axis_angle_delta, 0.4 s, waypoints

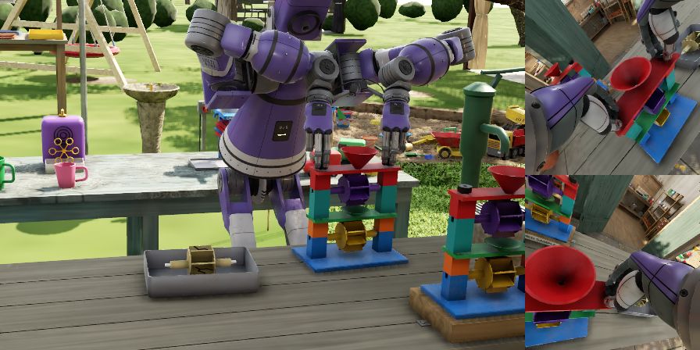R 514 -76 250, 0 0 -100, 91 -43 0, 19, tips 14 29 124, 25 63 126, 6 64 125, -10 42 57. L 507 102 249, 0 0 -100, -92 38 0, 18, tips 17 -31 124, 24 -63 125, 6 -66 125, -10 -40 59. Base. Camera 2097 -772 665, -91 32 -25, 32 95 4

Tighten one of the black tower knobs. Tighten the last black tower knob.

right position: 0.0 0.0 0.0; rotation: 0.00 0.02 -1.00 21.9; gripper: 2.2; thumb: 0.0 -0.2 0.0; index: 0.0 0.2 0.0; middle: 0.0 0.2 0.0; ring: 0.0 0.0 0.1
left position: 0.1 0.0 0.1; rotation: -0.01 -0.01 -1.00 22.5; gripper: 2.1; thumb: 0.0 0.2 0.0; index: 0.0 -0.2 0.0; middle: 0.0 -0.2 0.0; ring: 0.0 0.0 0.1
base: 0.0 0.0 0.0
